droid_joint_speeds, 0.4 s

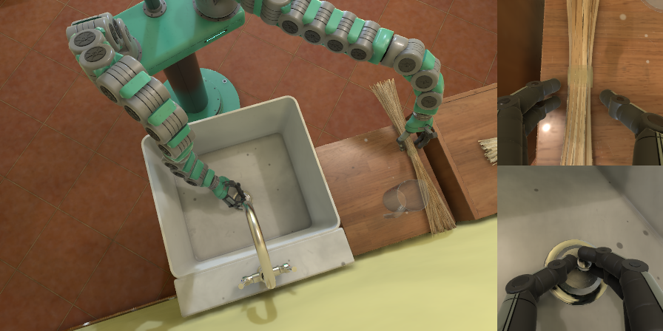R joints 14 24 -18 28 -18 -20 77, 705 -97 575, 66 42 -62, 70 -65 30, 6, tips 0 -12 144, 12 5 143, -12 17 146. L joints 18 32 7 -2 23 25 39, 898 538 747, 45 -14 -88, -30 -95 0, 46, tips 0 32 145, 12 -31 147, -12 -31 147. Camera 863 -161 1893, -19 12 -97, 54 84 0

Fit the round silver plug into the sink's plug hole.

[0.00, 0.00, 0.00, 0.00, 0.00, 0.00, 0.00, 1.00, 0.000, 0.011, -0.009, 0.000, -0.015, -0.009, 0.000, 0.009, 0.009, 0.00, 0.01, 0.00, -0.01, 0.00, 0.00, 0.01, 0.63, 0.000, 0.000, 0.000, 0.000, 0.000, 0.000, 0.000, 0.000, 0.000]
